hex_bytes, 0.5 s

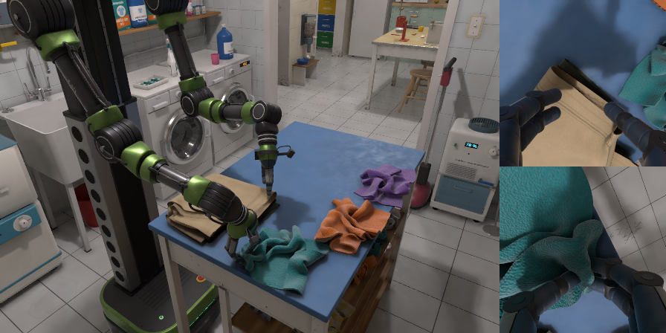R -42 762 783, -1 100 -1, -86 -1 -51, 4, tips 0 -9 142, 12 13 144, -12 11 144. L 40 661 999, 0 100 0, 1 0 -100, 48, tips 0 33 145, 12 -32 147, -12 -32 147. Base. Camera 1638, -2 51 86, 100 3 0

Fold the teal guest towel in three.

83587573980A7FF867FFF8008297E38007D87EA8007E07EC8008008008008008009D3800800800800800800800800800800800800
